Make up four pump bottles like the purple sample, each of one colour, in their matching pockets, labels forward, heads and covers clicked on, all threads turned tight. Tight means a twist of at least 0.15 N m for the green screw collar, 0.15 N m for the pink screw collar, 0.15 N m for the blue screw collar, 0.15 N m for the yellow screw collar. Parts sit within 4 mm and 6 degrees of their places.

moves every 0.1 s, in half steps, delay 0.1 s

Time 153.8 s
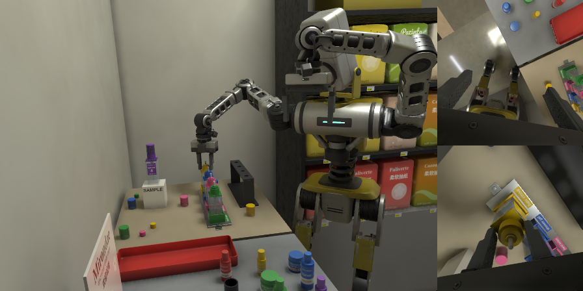C514 R482612598500600500598500479042e532530642 L560541474500600500414500551110e631499475

R500500500500392500500
R500500500500392500500e503512505
R500500500500398500500
R500500500500436500500
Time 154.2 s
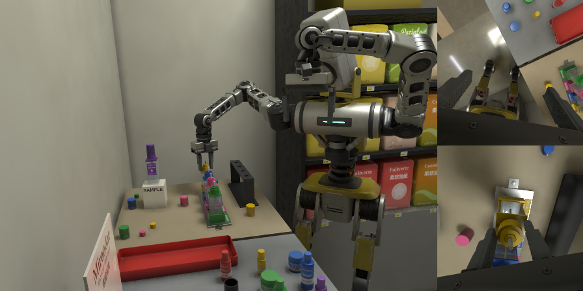C514 R482612598500600500582500558042e532533644 L560541474500600500414500551110e631499475

hold
hold
R500500500500500500500
hold
R500500500500502500484
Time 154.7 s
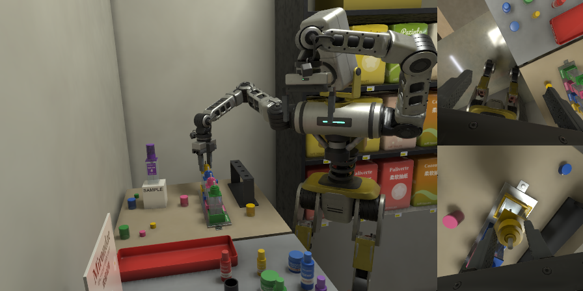C514 R482612598500600499562500579042e532533644 L560541474500600500414500551110e631499475

R500500500500516500500
R500500500500534500500
R500500500500566500500e500498500
R500500500500594500500
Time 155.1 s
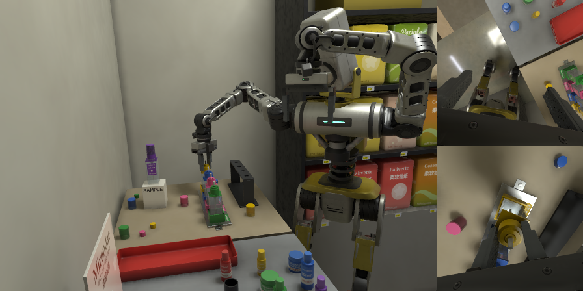C514 R482612598500600499576500565034e532533644 L560541474500600500414500551110e631499475

R500500500500606500500
R500500500500608500500e501490497
R500500500500610500500
R500500500500610500500
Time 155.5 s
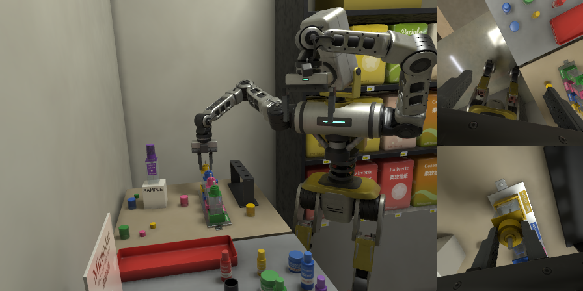C514 R482612598500600500600500490034e532531643 L560541474500600500414500551110e631499475

R500500500500608500500e497488495
R500500500500608500500
R498500501500610500500
R498500501500610500500e497490495
